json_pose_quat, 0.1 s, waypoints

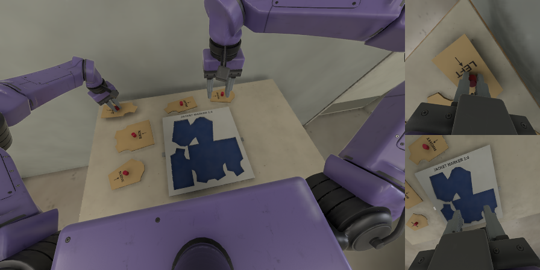R 419 -122 264, -1 0 -100, -12 -99 0, 45. L 627 321 43, 0 0 -100, 66 -76 0, 16. Base. Head -11 62. Camera 113 -12 585, 46 -9 -88, -19 -98 0
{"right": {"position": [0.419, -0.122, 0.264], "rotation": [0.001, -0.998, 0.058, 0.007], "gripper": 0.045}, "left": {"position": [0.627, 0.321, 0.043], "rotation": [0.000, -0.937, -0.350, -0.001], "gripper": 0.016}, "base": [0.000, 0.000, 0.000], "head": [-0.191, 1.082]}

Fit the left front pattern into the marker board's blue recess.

{"right": {"position": [0.447, -0.104, 0.236], "rotation": [0.003, -0.987, 0.162, 0.016]}, "left": {"position": [0.611, 0.308, 0.064], "rotation": [0.001, -0.923, -0.384, -0.001], "gripper": 0.000}, "head": [-0.189, 1.078]}
